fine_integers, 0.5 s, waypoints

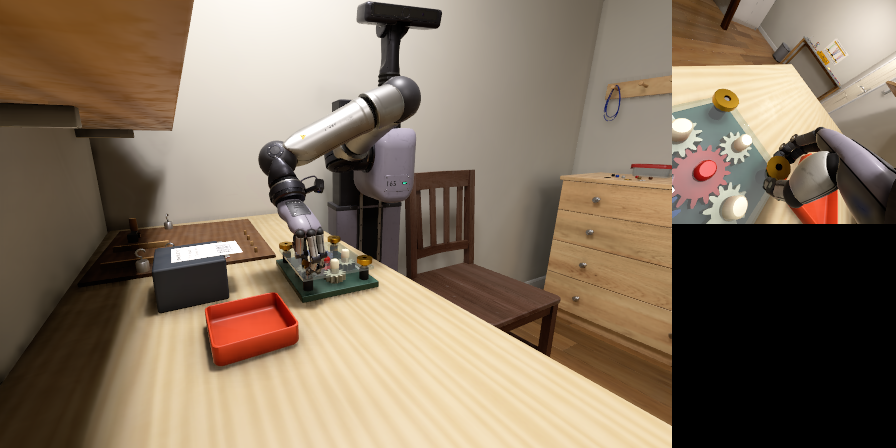R 451 -357 838, 0 0 -100, 98 19 0, 20, tips 12 23 104, 20 57 105, 5 54 104, -8 37 47. Base. Camera 945 -478 1043, -92 32 -25, 33 95 0
45119,-35728,83811,-19961,-24227,-31,1992,1241,2284,10388,1999,5705,10514,539,5368,10418,-841,3656,4673,0,0,0

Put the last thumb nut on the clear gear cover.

45107,-35786,83846,-19964,-24239,-14,2314,1250,2074,10399,2004,5941,10528,542,5613,10434,-839,3660,4665,4,-2,0
